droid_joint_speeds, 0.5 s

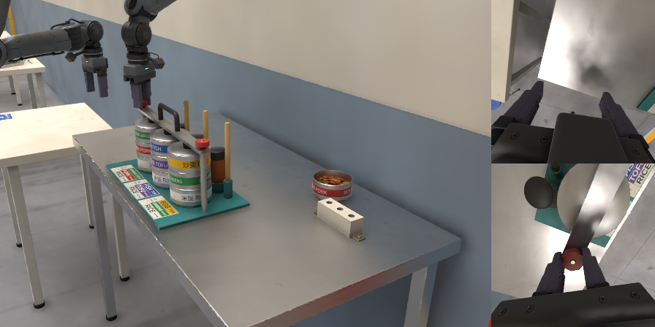R joints 81 6 -120 115 -65 -21 84, 260 -17 200, 0 0 -100, -92 -38 0, 31. L joints -29 -4 9 128 5 -99 -15, 257 297 180, 0 0 -100, 0 -100 0, 94. Torso joints 681. Base. Camera -451 -1308 583, 61 69 -38, 75 -66 0

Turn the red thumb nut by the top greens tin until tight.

[-0.20, 0.11, 0.21, -0.03, -0.22, -0.09, 1.87, 0.99, 0.00, 0.00, 0.00, 0.00, 0.00, 0.01, 0.00, 0.00, 0.002, 0.000, 0.000, 0.000]
